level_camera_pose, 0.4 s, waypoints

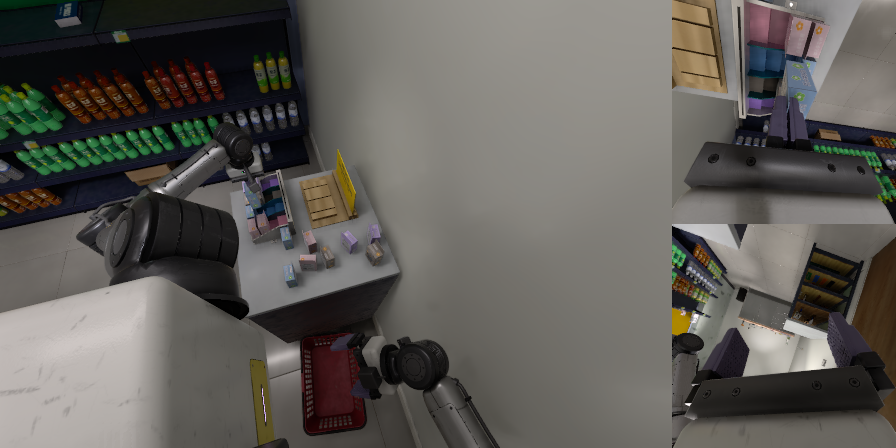R 29 653 17, -74 68 -1, 41 44 -80, 94. L -262 654 518, 1 100 -1, -95 0 -30, 1. Base. Head 74 60. Camera 894, 0 87 50, 100 0 0
R507663254426568499541544420094 L435664380501600499405500470001 B500500500 E500500

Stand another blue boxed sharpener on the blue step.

L434665383500600500404500472000
